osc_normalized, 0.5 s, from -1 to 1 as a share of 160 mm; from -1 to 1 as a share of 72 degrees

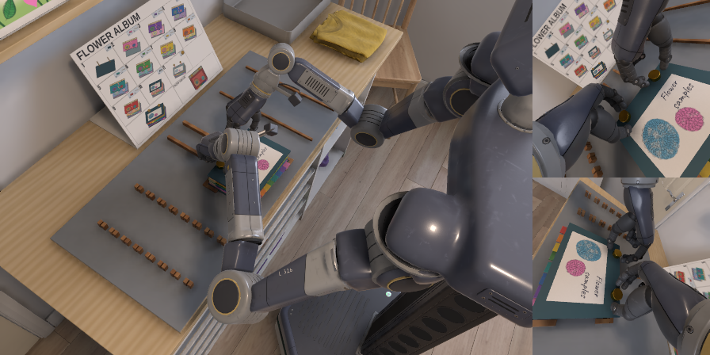R 539 -61 83, 1 0 -100, 38 93 0, 35, tips 15 22 125, 24 71 126, 7 72 125, -10 40 66, -21 39 60. L 536 50 82, -1 -1 -100, -91 41 0, 34, tips 15 -23 124, 24 -71 125, 6 -72 125, -10 -40 65, -21 -40 59. Base. Camera 161 547 941, 24 -51 -83, -85 -53 7

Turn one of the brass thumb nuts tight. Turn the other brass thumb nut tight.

[0.000, 0.003, 0.001, 0.004, -0.001, 0.583, 0.89, 0.001, 0.062, 0.000, 0.000, -0.071, 0.001, 0.000, -0.063, 0.000, 0.000, 0.000, 0.000, 0.000, 0.000, 0.000, 0.000, 0.001, 0.002, 0.000, -0.006, 0.586, 0.63, 0.006, -0.050, 0.000, 0.000, 0.047, 0.000, 0.003, 0.063, 0.000, 0.000, 0.000, 0.000, 0.000, 0.007, 0.007, 0.000, 0.000, 0.000]
